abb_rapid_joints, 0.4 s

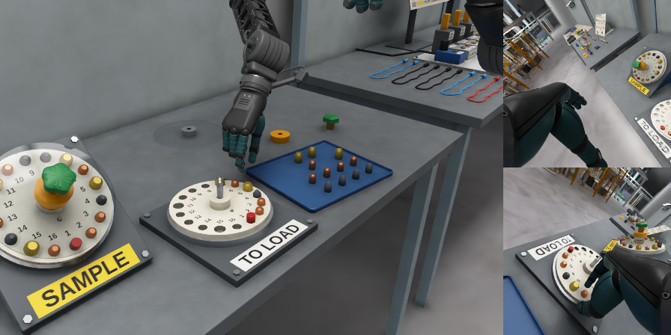R joints 17 49 -59 108 10 -48 53, 438 -182 88, 0 0 -100, 97 25 0, 16, tips 15 25 124, 15 69 126, 6 43 73, -10 40 66. L joints 27 -7 -20 122 -11 -115 15, 499 94 436, 0 0 -100, -100 0 0, 96, tips 15 12 123, 21 -106 124, 4 -106 125, -13 -107 122. Torso joints 562. Base. Camera 1038 378 507, -65 -60 -47, -68 73 1
T_ROB_R: MoveAbsJ [16.9,48.9,-59.5,107.6,9.5,-48.2,53.1], vmax, fine, tool0;
T_ROB_R: g_MoveTo 15.8;
T_ROB_R: Set_thumb [14.9,25.3,124.4];
T_ROB_R: Set_index [14.8,69.2,125.8];
T_ROB_R: Set_middle [6.3,43.0,73.3];
T_ROB_R: Set_ring [-10.2,40.0,66.0];
T_ROB_L: MoveAbsJ [27.0,-6.9,-20.4,122.2,-10.9,-114.8,14.6], vmax, fine, tool0;
T_ROB_L: g_MoveTo 96.0;
T_ROB_L: Set_thumb [15.1,12.0,123.1];
T_ROB_L: Set_index [21.1,-105.7,124.2];
T_ROB_L: Set_middle [4.0,-106.2,125.3];
T_ROB_L: Set_ring [-12.5,-106.9,121.5];
Set_torso [562.2];
Set_base [0.0,0.0,0.0];

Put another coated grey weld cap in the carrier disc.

T_ROB_R: MoveAbsJ [11.3,46.7,-63.7,116.2,-1.3,-54.1,56.8], vmax, fine, tool0;
T_ROB_R: g_MoveTo 15.5;
T_ROB_R: Set_thumb [14.8,25.4,124.4];
T_ROB_R: Set_index [15.2,69.3,125.8];
T_ROB_R: Set_middle [6.2,43.3,73.7];
T_ROB_R: Set_ring [-10.2,40.0,66.1];
